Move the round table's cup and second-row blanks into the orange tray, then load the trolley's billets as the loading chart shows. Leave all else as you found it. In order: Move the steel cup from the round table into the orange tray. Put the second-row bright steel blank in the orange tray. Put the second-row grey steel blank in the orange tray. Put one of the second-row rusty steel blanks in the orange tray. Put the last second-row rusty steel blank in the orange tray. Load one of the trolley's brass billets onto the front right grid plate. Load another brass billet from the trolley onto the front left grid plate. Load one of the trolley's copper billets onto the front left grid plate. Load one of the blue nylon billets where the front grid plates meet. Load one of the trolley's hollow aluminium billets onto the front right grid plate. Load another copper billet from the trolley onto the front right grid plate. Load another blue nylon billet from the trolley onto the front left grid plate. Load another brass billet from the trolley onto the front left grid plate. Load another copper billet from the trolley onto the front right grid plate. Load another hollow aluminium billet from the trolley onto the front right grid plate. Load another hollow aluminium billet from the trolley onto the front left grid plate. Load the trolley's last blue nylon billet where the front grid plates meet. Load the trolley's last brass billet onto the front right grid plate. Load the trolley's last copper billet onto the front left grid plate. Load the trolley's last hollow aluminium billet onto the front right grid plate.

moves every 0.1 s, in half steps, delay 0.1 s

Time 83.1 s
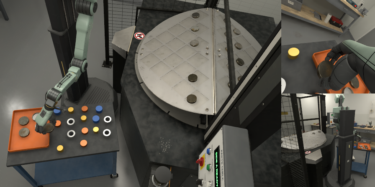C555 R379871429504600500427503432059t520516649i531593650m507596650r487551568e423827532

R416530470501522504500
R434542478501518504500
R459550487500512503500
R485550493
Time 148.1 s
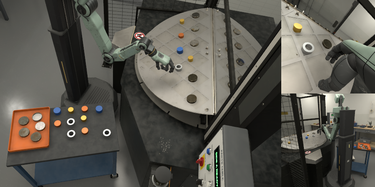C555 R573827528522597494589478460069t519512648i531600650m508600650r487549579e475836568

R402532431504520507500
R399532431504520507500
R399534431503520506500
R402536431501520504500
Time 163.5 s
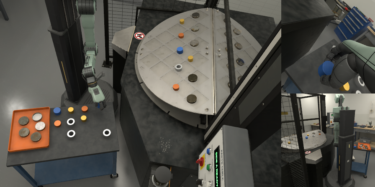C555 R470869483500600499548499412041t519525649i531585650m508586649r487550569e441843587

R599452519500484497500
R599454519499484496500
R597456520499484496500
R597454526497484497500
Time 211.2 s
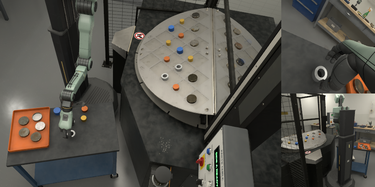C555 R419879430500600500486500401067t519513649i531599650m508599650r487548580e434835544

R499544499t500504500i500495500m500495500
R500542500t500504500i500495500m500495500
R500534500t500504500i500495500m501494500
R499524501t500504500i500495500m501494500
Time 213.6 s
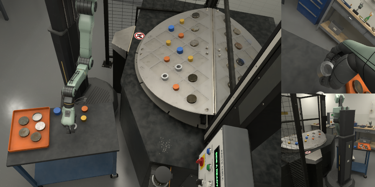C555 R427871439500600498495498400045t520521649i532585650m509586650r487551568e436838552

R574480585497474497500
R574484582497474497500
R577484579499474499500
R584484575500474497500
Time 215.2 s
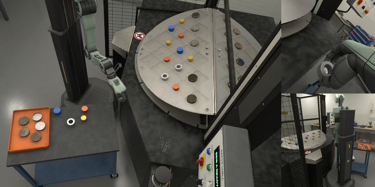C555 R507853492508599491561488422045t520521649i532585650m509586650r486552567e443843582

R575470578499482496500
R571470582500482497500
R568470585500484497500
R568468585499484499500
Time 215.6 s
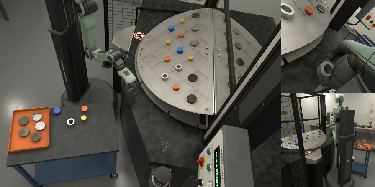C555 R523846509510599490570486430045t520521649i532585650m509586650r486552567e443843583

R567468586499484499500
R567468586500484497500
R567468586500484497500
R564470586499484499500
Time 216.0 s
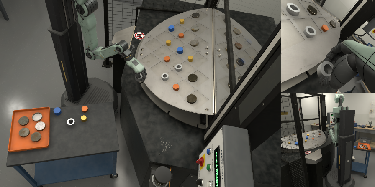C555 R537839528512599490577484439045t520521649i532585650m509586650r486552567e447843582

R562470587499482499500
R557474593501482499500
R548478598501482499500
R539484604499480499500
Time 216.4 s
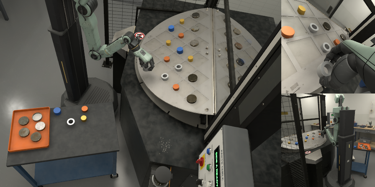C555 R549834548514599490584483449045t520521649i532585650m509586650r486552567e454842581

R531490607497478497500
R521494608499478499500
R514498609499478499500
R511502609500476497500
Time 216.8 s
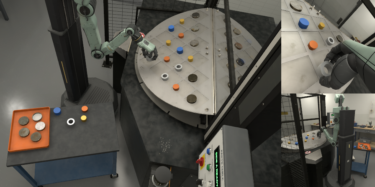C555 R555832572517598489591481464045t520521649i532585650m509586650r486552567e455842585

R510504610500476497500
R511504612499476499500
R515504611499476499500
R522504609499476499500
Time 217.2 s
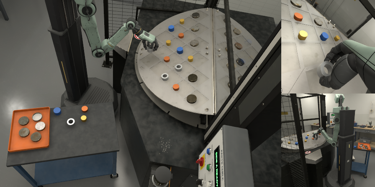C555 R557833597520598491596479481045t520521649i532585650m509586650r486552567e455842588

R529502608499474499500
R537500604499474499500
R544500603499474499500
R549500600499474499500
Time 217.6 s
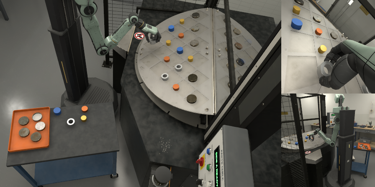C555 R565833620522597492597478500045t520521649i532585650m509586650r486552567e463840594

R552500597499472499500
R554498596497472497500
R554504593497474497500
R548528570500480497500t504540488m499481494
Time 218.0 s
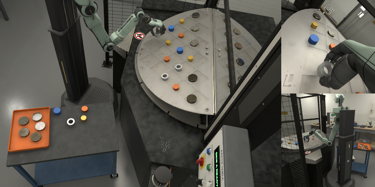C555 R577834641524597493595478520045t520521649i532585650m509586650r486552567e474836602

R540552544501486499500
R527556519
R514546503
R501532499
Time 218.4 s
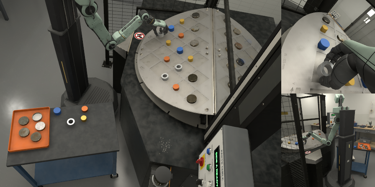C555 R583845647525597495594477525045t520522649i532585650m509586650r486552567e475836602

R493522498
R490512501
R487506501
hold
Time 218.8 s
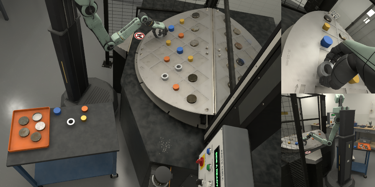C555 R581848648525597495594477525045t520522649i532586650m508587650r486552567e472837601

R496504501500498500500
hold
hold
R500502500t501520496i498490498m500489497
Rt500499500i500499500m500499500
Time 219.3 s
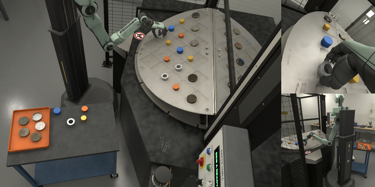C555 R581848648526596496594476526045t520522649i532586650m508587650r486552567e471837601

R500502500i500501500m500501500
hold
Rt500501500i500501500m500501500
R500498500t500499500i500501500
R494480500t500496500i500505500m500505500r500500501
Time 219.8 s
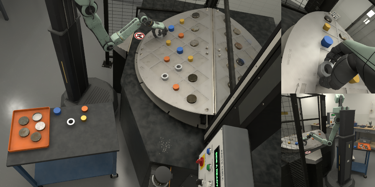C555 R581848648525597496594476526050t520520649i532589650m508589651r486552567e472837601

R486456500500502500500t500494499i499508499m500508499r500498505
R468432490500506500500t500493500i499510500m500510499r500499506
R451424472501512501500t500493500i499509500m500508499r500499506
R437456441503524503500t500496500i500505500m500505500r501499506
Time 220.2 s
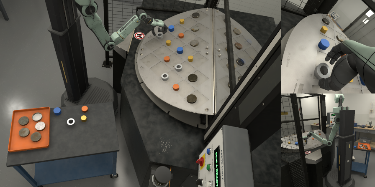C555 R576837646526597495594476523066t520514648i531598650m508598650r486551572e472837602

R431496414504534504500m500502500r501499505
R434514397504538504500r501498505
R441512390504540504500r500499503
R455508385504540504500
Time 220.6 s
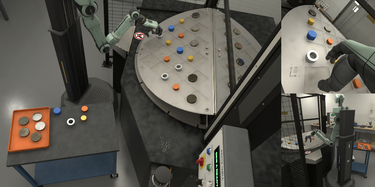C555 R561835627522597493597477498071t520511648i531601650m508601650r487549579e459841594

R472504379503538503500
R491500375503536503500
R502496373503536503500
R502496373503534503500
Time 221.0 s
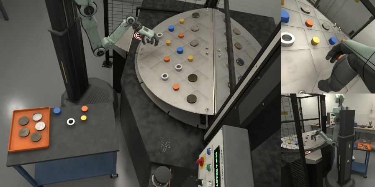C555 R556835600519598492593480470071t520511648i531601650m508601650r487549580e455842589

R498498374503532503500
R485502375501528501500
R472508377500526503500
R457514381500522503500
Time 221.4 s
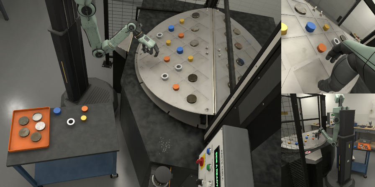C555 R554835573515599492585483449072t520511648i531601650m508601650r487549580e454842585

R447520387500518500500
R439524394500516500500
R435524399499514501500
R436524403499512501500
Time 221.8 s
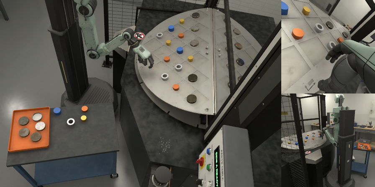C555 R542840549513599492578485439072t520511648i531601650m508601650r487549580e443843584

R441524407499512501500
R442524409499512501500
R442524409500512500500
R441524410500514500500
